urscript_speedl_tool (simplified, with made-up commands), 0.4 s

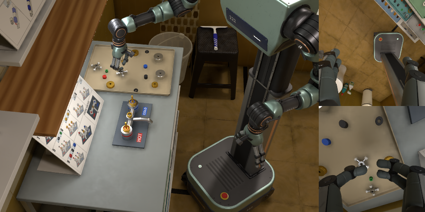R -194 1292 1357, 0 100 0, -51 0 -86, 17, tips 0 -17 129, 12 17 130, -12 17 130. L 350 1277 852, 0 100 2, -48 -2 88, 126, tips 0 75 145, 12 -74 147, -12 -74 147. Base. Camera 2244, 0 76 65, 100 1 0

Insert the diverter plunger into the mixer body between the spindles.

right: speedl(in_tool([-0.136, -0.177, 0.038, 0.00, -0.01, 0.25]), a=5)
right: rq_move(221)
right: set_thumb([0.000, 0.000, 0.000])
right: set_index([0.000, 0.000, 0.000])
right: set_middle([0.000, 0.000, 0.000])
left: speedl(in_tool([0.000, 0.001, 0.000, 0.00, 0.00, 0.00]), a=5)
left: rq_move(0)
left: set_thumb([0.000, 0.000, 0.000])
left: set_index([0.000, 0.000, 0.000])
left: set_middle([0.000, 0.000, 0.000])
set_base([0.000, 0.000, 0.000])
